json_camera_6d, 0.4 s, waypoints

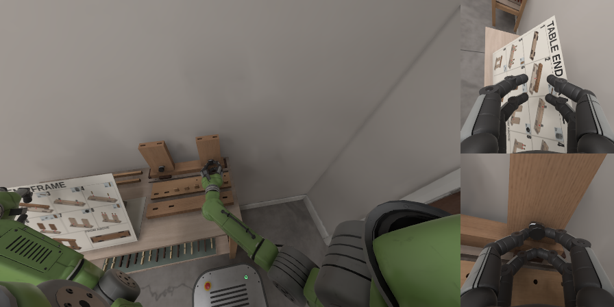R -91 66 782, -10 -58 81, 95 -30 -10, 18, tips 18 -17 146, 18 18 147, -18 5 142, -18 -6 142. L -602 155 428, -61 20 76, -2 -97 24, 29, tips 18 23 147, 18 -23 147, -18 -23 147, -18 22 146. Base. Camera 1555, 0 -66 -75
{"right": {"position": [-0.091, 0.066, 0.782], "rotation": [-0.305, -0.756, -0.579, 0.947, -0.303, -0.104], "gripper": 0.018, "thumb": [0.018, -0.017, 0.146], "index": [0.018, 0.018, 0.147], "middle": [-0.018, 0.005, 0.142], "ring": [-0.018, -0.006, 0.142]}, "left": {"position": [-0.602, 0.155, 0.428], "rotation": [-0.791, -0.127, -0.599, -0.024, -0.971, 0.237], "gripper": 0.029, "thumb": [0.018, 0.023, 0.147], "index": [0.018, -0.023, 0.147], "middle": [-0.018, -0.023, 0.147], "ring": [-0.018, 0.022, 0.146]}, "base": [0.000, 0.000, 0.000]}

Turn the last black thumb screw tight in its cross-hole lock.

{"right": {"position": [-0.106, 0.065, 0.778], "rotation": [0.565, -0.746, -0.352, 0.768, 0.320, 0.554], "gripper": 0.003, "thumb": [0.019, -0.001, 0.139], "index": [0.018, -0.005, 0.137], "middle": [-0.018, -0.006, 0.137], "ring": [-0.018, 0.004, 0.138]}, "left": {"position": [-0.601, 0.155, 0.427], "rotation": [-0.789, -0.127, -0.601, -0.024, -0.971, 0.237], "gripper": 0.030, "thumb": [0.018, 0.023, 0.147], "index": [0.018, -0.023, 0.147], "middle": [-0.018, -0.022, 0.147], "ring": [-0.018, 0.022, 0.146]}, "base": [0.000, 0.000, 0.000]}
